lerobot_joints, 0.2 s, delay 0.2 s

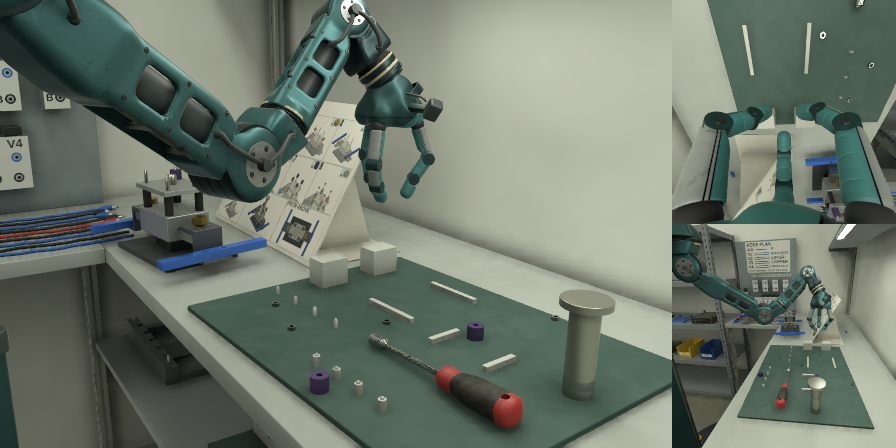R joints 25 48 88 -30 -105 -147, 538 -271 167, 0 0 -100, -28 96 0, 35, tips 0 -26 153, 22 13 153, -22 13 153. Torso joints 665. Base. Camera -393 -400 361, 94 21 -26, 22 -98 0
{"j1.pos": 24.9, "j2.pos": 47.6, "j3.pos": 88.2, "j4.pos": -30.0, "j5.pos": -104.9, "j6.pos": -147.0, "grip.pos": 23, "thumb_x.pos": 0.0, "thumb_y.pos": -25.9, "thumb_z.pos": 152.8, "index_x.pos": 22.3, "index_y.pos": 12.9, "index_z.pos": 152.8, "middle_x.pos": -21.9, "middle_y.pos": 12.7, "middle_z.pos": 152.9, "t1.pos": 664.9, "forward.pos": 0.0, "left.pos": 0.0, "turn_left.pos": 0.0}

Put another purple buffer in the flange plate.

{"j1.pos": 35.0, "j2.pos": 43.1, "j3.pos": 88.8, "j4.pos": -32.0, "j5.pos": -103.0, "j6.pos": -142.4, "grip.pos": 24, "thumb_x.pos": 0.0, "thumb_y.pos": -25.8, "thumb_z.pos": 152.9, "index_x.pos": 22.8, "index_y.pos": 12.7, "index_z.pos": 152.6, "middle_x.pos": -21.8, "middle_y.pos": 12.7, "middle_z.pos": 153.0, "t1.pos": 664.9, "forward.pos": 0.0, "left.pos": 0.0, "turn_left.pos": 0.0}
